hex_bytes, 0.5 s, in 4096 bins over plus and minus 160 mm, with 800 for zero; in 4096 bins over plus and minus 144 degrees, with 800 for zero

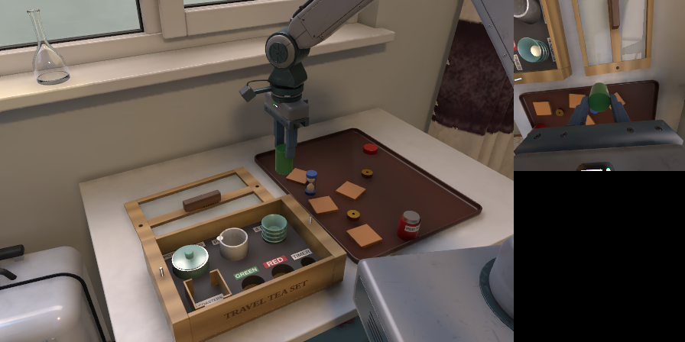R 56 455 789, 0 100 0, -45 0 90, 39. Base. Camera 594, -1 55 84, 100 1 0

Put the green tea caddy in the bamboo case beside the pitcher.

BD13697AE800800800BD1800800800
